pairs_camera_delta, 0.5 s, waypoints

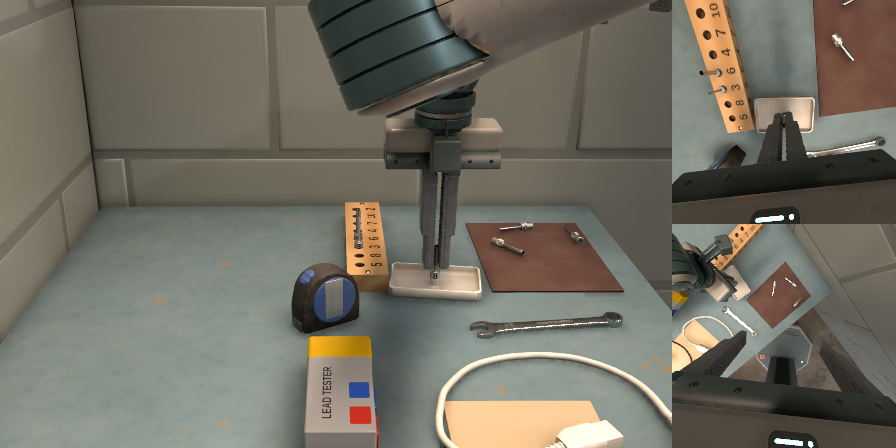R 334 -247 880, 0 92 39, 75 -26 60, 128. L 120 39 937, 0 92 39, 100 0 0, 7. Camera 445, 0 -92 -39

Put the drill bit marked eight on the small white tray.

R: rotation rx=+0.0 ry=+0.0 rz=+0.1 | L: position x=+0 y=+2 z=+1 rotation rx=+0.0 ry=+0.0 rz=+0.1 grip=+29
